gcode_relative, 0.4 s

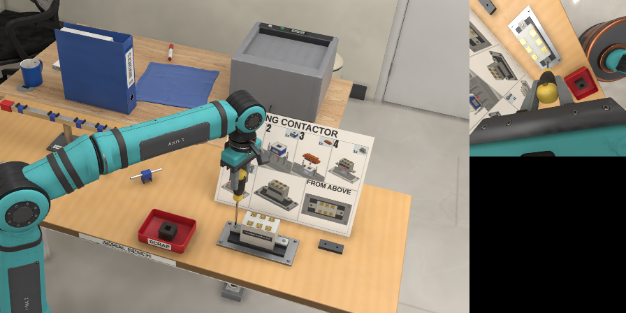R 545 -360 216, 0 0 -100, -96 27 0, 31. Camera -531 -771 1230, 72 29 -63, 41 -91 6

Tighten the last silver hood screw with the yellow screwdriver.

G91 G1 X0.9 Y0.3 Z-4.1 A-0.1 B-0.3 C33.5 S21.6
